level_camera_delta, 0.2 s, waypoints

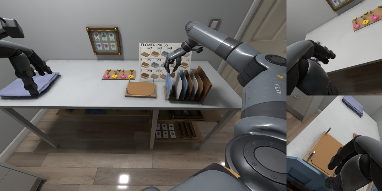R 179 354 609, 1 100 0, -100 1 6, 15, tips 17 31 124, 25 63 125, 6 62 125, -13 40 66. L -317 194 272, 0 100 0, 37 0 -93, 96, tips 17 13 122, 29 -106 123, 6 -107 125, -18 -107 121. Base. Head -22 43. Camera 550, 0 69 73, 100 0 0

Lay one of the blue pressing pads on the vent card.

R500512500500500500499t500500500i500500500m500500500r500500500 L501500501 B500500500
